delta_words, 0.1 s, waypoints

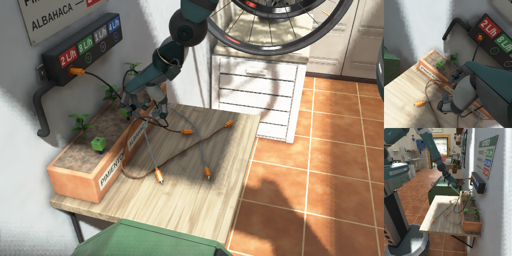R -114 452 676, 6 99 -10, -95 8 29, 17, tips 17 25 107, 17 69 108, 7 44 74. Base. Camera 619, -1 58 82, 100 2 0

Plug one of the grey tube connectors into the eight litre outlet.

R right 10 down 71 near 5 tipaway 9 ccw 14 tipleft 2 open 2t500499500i500501499m500500499 B500500500
